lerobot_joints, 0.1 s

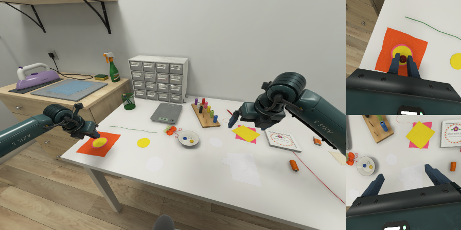R joints 54 57 -36 118 -120 104 52, 477 -308 183, 41 -8 -91, -17 -98 1, 110. L joints 62 57 -65 87 -114 66 21, 584 345 63, 44 -7 -90, -14 -99 1, 20. Torso joints 314. Base. Camera 117 -5 499, 82 -5 -58, -6 -100 0
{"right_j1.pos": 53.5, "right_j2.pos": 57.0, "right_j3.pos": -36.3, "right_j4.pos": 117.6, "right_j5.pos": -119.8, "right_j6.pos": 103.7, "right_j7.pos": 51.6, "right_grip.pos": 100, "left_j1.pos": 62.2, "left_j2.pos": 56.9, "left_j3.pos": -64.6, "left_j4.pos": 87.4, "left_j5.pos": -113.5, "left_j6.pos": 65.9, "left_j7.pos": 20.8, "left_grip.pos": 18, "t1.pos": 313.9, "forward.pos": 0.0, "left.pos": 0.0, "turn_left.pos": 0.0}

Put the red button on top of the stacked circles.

{"right_j1.pos": 53.5, "right_j2.pos": 57.0, "right_j3.pos": -36.3, "right_j4.pos": 117.6, "right_j5.pos": -119.8, "right_j6.pos": 103.7, "right_j7.pos": 51.6, "right_grip.pos": 100, "left_j1.pos": 61.4, "left_j2.pos": 56.8, "left_j3.pos": -64.8, "left_j4.pos": 86.9, "left_j5.pos": -114.0, "left_j6.pos": 64.8, "left_j7.pos": 21.0, "left_grip.pos": 0, "t1.pos": 313.9, "forward.pos": -0.2, "left.pos": -0.1, "turn_left.pos": 0.0}
